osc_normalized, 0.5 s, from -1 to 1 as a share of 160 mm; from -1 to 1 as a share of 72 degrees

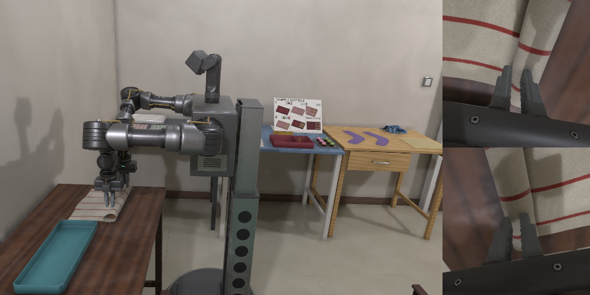R 445 -98 844, 0 0 -100, 100 -4 0, 12. L 474 81 835, -1 0 -100, -100 3 1, 12. Base. Camera 120 1446 1584, -8 -94 -33, -100 6 6

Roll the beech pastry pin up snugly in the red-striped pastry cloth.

[-0.066, 0.005, -0.014, 0.000, 0.000, 0.000, 0.78, 0.000, 0.000, 0.000, 0.000, 0.000, 0.000, 0.78, 0.000, 0.000, 0.000]
